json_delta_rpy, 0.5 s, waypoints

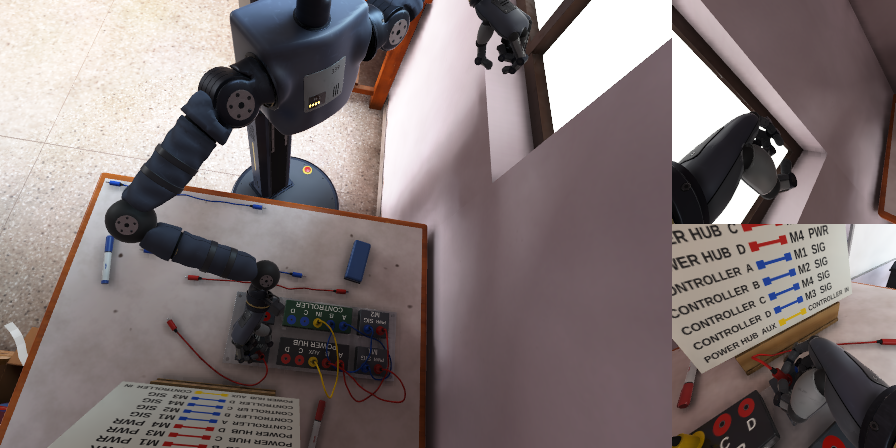R 520 -476 52, 71 -5 -70, -8 -100 -1, 2, tips 17 34 107, 20 58 108, 7 45 62, -10 43 55, -22 42 51. L 386 212 537, 50 0 -87, -87 0 -50, 12, tips 17 -28 106, 17 -66 108, 6 -43 74, -10 -40 66, -21 -39 60. Base. Camera 552 -450 1044, -19 34 -92, 62 77 16

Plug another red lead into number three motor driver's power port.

{"right": {"position": {"x": -7.2, "y": -3.2, "z": 22.3}, "rotation": {"roll": -0.3, "pitch": 0.4, "yaw": 0.0}, "grip": 0.00, "thumb": {"thumb_x": 1.2, "thumb_y": 9.0, "thumb_z": -4.3}, "index": {"index_x": 0.5, "index_y": -8.7, "index_z": -5.1}, "middle": {"middle_x": 0.0, "middle_y": 0.0, "middle_z": -0.1}, "ring": {"ring_x": 0.5, "ring_y": -0.1, "ring_z": -0.2}, "little": {"little_x": 0.5, "little_y": 0.0, "little_z": 0.3}}, "left": {"position": {"x": -0.2, "y": -0.2, "z": -0.3}, "grip": 0.12, "thumb": {"thumb_x": -0.5, "thumb_y": -0.4, "thumb_z": -0.6}, "index": {"index_x": -0.3, "index_y": 0.0, "index_z": 0.0}, "middle": {"middle_x": -0.2, "middle_y": 0.0, "middle_z": -0.5}, "ring": {"ring_x": -0.2, "ring_y": 0.0, "ring_z": 0.1}, "little": {"little_x": 0.9, "little_y": 0.2, "little_z": 0.4}}, "base": {"forward": 0.1, "left": 0.0, "turn_left": 0.0}}
